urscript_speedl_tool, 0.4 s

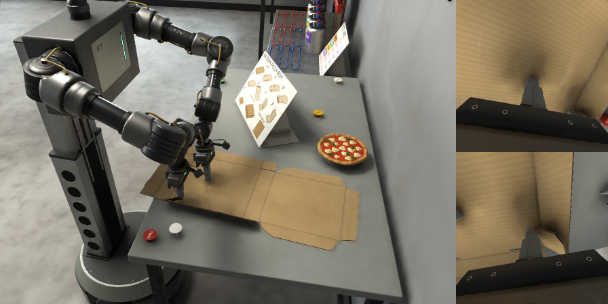R -181 996 995, -1 100 -5, -23 -6 -97, 0. L -83 1006 1100, 8 96 -27, -23 -25 -94, 0. Base. Camera 1022, 0 62 78, 100 0 0

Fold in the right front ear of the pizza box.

speedl(in_tool([0.012, 0.014, 0.000, -0.07, 0.01, 0.00]), a=5) # right
rq_move(255) # right
speedl(in_tool([0.000, 0.001, -0.002, 0.00, 0.00, 0.00]), a=5) # left
rq_move(243) # left
set_base([0.000, 0.000, 0.000])
